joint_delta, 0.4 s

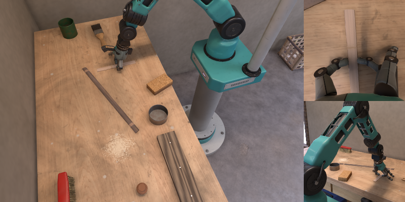R joints 8 41 110 1 8 81, 551 -84 2, 33 -7 -94, -1 -100 7, 17, tips 0 -20 107, 19 78 115, 0 12 109, -19 82 112. Camera 621 724 811, -17 -55 -82, -95 31 0

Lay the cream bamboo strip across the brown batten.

R501495499498506499485t500503499i500498501m500493496r500494504
